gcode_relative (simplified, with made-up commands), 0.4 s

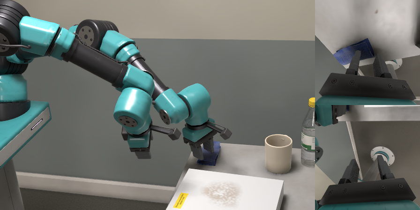R 683 -163 904, -7 49 -87, 14 -86 -50, 50. L 807 14 796, 8 13 -99, -54 -83 -15, 36. Camera 1155 -1371 1643, -30 85 -43, 95 29 -8

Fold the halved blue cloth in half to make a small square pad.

T2 G91 G1 X0.6 Y-4.3 Z-3.9 A2.1 B-1.8 C26.4 S35.6
